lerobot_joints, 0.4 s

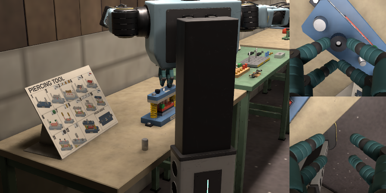R joints 81 71 -76 131 -89 96 -30, 363 -241 298, 0 0 -100, -1 -100 0, 34, tips 19 -25 131, 19 25 131, -19 25 131, -19 -25 131. L joints 89 5 -111 82 -87 69 -108, 440 -35 157, -1 0 -100, -100 7 1, 19, tips 18 18 130, 19 -17 130, -19 -6 127, -19 6 127. Torso joints 854. Base. Camera -1292 521 665, 92 -24 -30, -25 -97 -1
{"right_j1.pos": 80.7, "right_j2.pos": 71.3, "right_j3.pos": -76.4, "right_j4.pos": 131.4, "right_j5.pos": -89.2, "right_j6.pos": 95.7, "right_j7.pos": -29.8, "right_grip.pos": 30, "right_thumb_x.pos": 18.6, "right_thumb_y.pos": -25.4, "right_thumb_z.pos": 131.0, "right_index_x.pos": 18.6, "right_index_y.pos": 24.7, "right_index_z.pos": 131.1, "right_middle_x.pos": -18.6, "right_middle_y.pos": 24.8, "right_middle_z.pos": 131.0, "right_ring_x.pos": -18.6, "right_ring_y.pos": -24.6, "right_ring_z.pos": 130.7, "left_j1.pos": 89.2, "left_j2.pos": 4.9, "left_j3.pos": -111.5, "left_j4.pos": 81.6, "left_j5.pos": -87.3, "left_j6.pos": 68.8, "left_j7.pos": -107.8, "left_grip.pos": 17, "left_thumb_x.pos": 18.0, "left_thumb_y.pos": 18.3, "left_thumb_z.pos": 130.2, "left_index_x.pos": 18.6, "left_index_y.pos": -16.8, "left_index_z.pos": 130.3, "left_middle_x.pos": -18.6, "left_middle_y.pos": -6.4, "left_middle_z.pos": 126.7, "left_ring_x.pos": -18.6, "left_ring_y.pos": 6.5, "left_ring_z.pos": 127.0, "t1.pos": 853.6, "forward.pos": 0.0, "left.pos": 0.0, "turn_left.pos": 0.0}

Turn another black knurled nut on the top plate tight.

{"right_j1.pos": 80.7, "right_j2.pos": 71.3, "right_j3.pos": -76.4, "right_j4.pos": 131.4, "right_j5.pos": -89.2, "right_j6.pos": 95.7, "right_j7.pos": -29.8, "right_grip.pos": 31, "right_thumb_x.pos": 18.5, "right_thumb_y.pos": -25.5, "right_thumb_z.pos": 131.0, "right_index_x.pos": 18.6, "right_index_y.pos": 24.4, "right_index_z.pos": 131.0, "right_middle_x.pos": -18.6, "right_middle_y.pos": 24.9, "right_middle_z.pos": 130.9, "right_ring_x.pos": -18.6, "right_ring_y.pos": -24.8, "right_ring_z.pos": 130.7, "left_j1.pos": 88.4, "left_j2.pos": 4.1, "left_j3.pos": -110.6, "left_j4.pos": 78.8, "left_j5.pos": -87.3, "left_j6.pos": 69.7, "left_j7.pos": -136.1, "left_grip.pos": 4, "left_thumb_x.pos": 18.7, "left_thumb_y.pos": 7.8, "left_thumb_z.pos": 126.2, "left_index_x.pos": 18.6, "left_index_y.pos": -3.7, "left_index_z.pos": 125.3, "left_middle_x.pos": -18.6, "left_middle_y.pos": -2.9, "left_middle_z.pos": 125.2, "left_ring_x.pos": -18.6, "left_ring_y.pos": 2.6, "left_ring_z.pos": 125.5, "t1.pos": 853.6, "forward.pos": 0.0, "left.pos": -0.1, "turn_left.pos": 0.0}
